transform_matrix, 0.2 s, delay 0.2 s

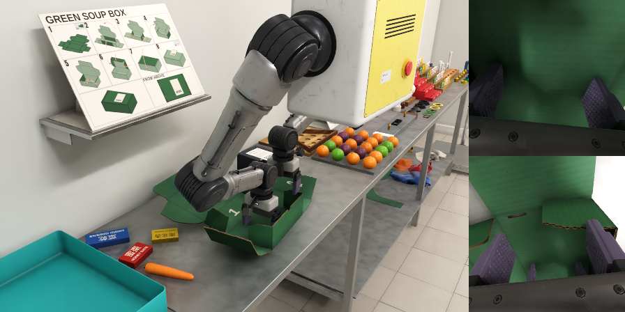R 294 -165 88, -3 -1 -100, -98 -17 3, 85. L 272 -18 19, 0 0 -100, 100 4 0, 94. Base. Camera -441 942 763, 60 -70 -39, -76 -65 0
right matrix: 0.174 -0.984 -0.033 0.294 -0.985 -0.174 -0.011 -0.165 0.005 0.035 -0.999 0.088; gripper: 0.085
left matrix: -0.043 0.999 -0.002 0.272 0.999 0.043 0.002 -0.018 0.003 -0.002 -1.000 0.019; gripper: 0.094
base: 0.000 0.000 0.000

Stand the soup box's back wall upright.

right matrix: 0.174 -0.985 0.001 0.294 -0.985 -0.174 -0.004 -0.167 0.004 -0.001 -1.000 0.081; gripper: 0.084
left matrix: -0.060 0.998 0.000 0.266 0.998 0.060 0.000 -0.023 0.000 0.000 -1.000 0.107; gripper: 0.054
